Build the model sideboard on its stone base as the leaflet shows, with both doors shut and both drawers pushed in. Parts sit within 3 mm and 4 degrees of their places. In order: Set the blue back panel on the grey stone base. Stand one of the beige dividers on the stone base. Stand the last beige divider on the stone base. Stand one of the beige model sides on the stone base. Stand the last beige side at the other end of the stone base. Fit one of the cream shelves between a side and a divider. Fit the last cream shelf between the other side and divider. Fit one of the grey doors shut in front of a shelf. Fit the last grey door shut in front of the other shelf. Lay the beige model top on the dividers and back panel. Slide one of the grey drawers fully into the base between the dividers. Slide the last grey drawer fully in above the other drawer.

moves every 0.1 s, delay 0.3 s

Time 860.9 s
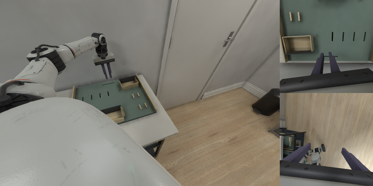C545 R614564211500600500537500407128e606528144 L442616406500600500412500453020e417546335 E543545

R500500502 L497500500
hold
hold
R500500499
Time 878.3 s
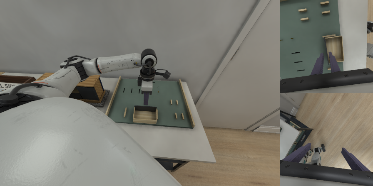C545 R614563212500600500537500407128e606528144 L509615345500600499491499400022e435558340 E543545

L500518499
L499522499
L499523499
L499520499
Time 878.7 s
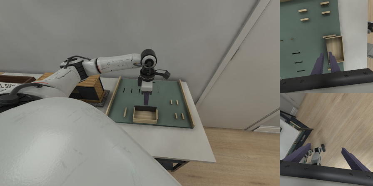C545 R614563212500600500537500407128e606528144 L510618345500600500492500400022e435559339 E543545

L500515500
L500509500
hold
hold
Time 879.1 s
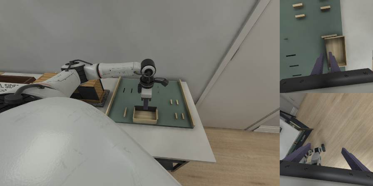C545 R614563212500600500537500407128e606528144 L509627345500600500492500400022e434562338 E543545

L500500500501500500478
hold
hold
hold
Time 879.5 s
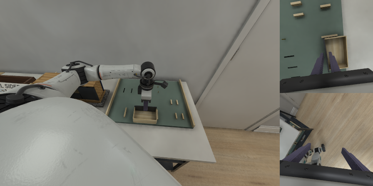C545 R614563212500600500537500407128e606528144 L509628345500600500492500400022e434562338 E543545

hold
hold
hold
hold
L500491500
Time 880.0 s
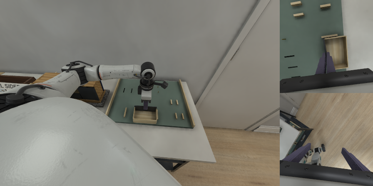C545 R614563212500600500537500407128e606528144 L509628345500600501492501400004e434562338 E543545

L500481500
L500469500
L500459500
L500450500
L500445500e507478507
